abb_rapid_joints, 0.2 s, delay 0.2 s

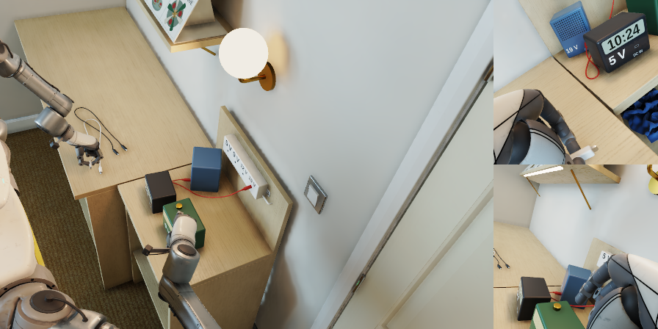R joints 65 64 -91 135 5 -28 94, 483 -13 1007, 0 47 -88, 70 63 33, 49, tips 11 6 134, 16 94 135, 6 47 80, -11 43 72. L joints 78 96 -133 100 -144 -11 -116, 409 522 814, -3 -13 -99, -97 23 0, 0, tips 18 -42 122, 20 -60 123, 7 -48 68, -11 -46 60. Torso joints 748. Base. Camera 125 -706 2153, 45 52 -73, 83 -54 13
T_ROB_R: MoveAbsJ [65.5,63.6,-90.9,135.3,5.2,-28.3,93.8], vmax, fine, tool0;
T_ROB_R: g_MoveTo 48.5;
T_ROB_R: Set_thumb [11.3,5.8,133.9];
T_ROB_R: Set_index [16.2,93.6,135.4];
T_ROB_R: Set_middle [6.4,47.3,80.4];
T_ROB_R: Set_ring [-10.7,43.0,71.8];
T_ROB_L: MoveAbsJ [78.3,96.2,-132.8,100.2,-143.7,-11.0,-115.9], vmax, fine, tool0;
T_ROB_L: g_MoveTo 0.0;
T_ROB_L: Set_thumb [18.3,-41.8,121.8];
T_ROB_L: Set_index [19.6,-60.2,122.7];
T_ROB_L: Set_middle [6.9,-48.2,68.0];
T_ROB_L: Set_ring [-10.8,-46.2,60.0];
Set_torso [748.0];
Set_base [0.0,0.0,0.0];

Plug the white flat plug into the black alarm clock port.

T_ROB_R: MoveAbsJ [73.3,53.2,-93.2,129.1,20.6,-30.8,103.5], vmax, fine, tool0;
T_ROB_R: g_MoveTo 26.8;
T_ROB_R: Set_thumb [13.2,20.6,134.1];
T_ROB_R: Set_index [16.2,76.0,135.6];
T_ROB_R: Set_middle [6.4,47.1,80.7];
T_ROB_R: Set_ring [-10.8,43.0,71.7];
T_ROB_L: MoveAbsJ [89.1,94.9,-137.2,109.4,-136.1,-1.8,-105.6], vmax, fine, tool0;
T_ROB_L: Set_thumb [20.3,-62.8,110.8];
T_ROB_L: Set_index [23.2,-40.5,110.0];
T_ROB_L: Set_middle [6.9,-48.2,67.9];
T_ROB_L: Set_ring [-10.7,-45.4,60.6];
Set_base [-0.1,0.0,0.0];
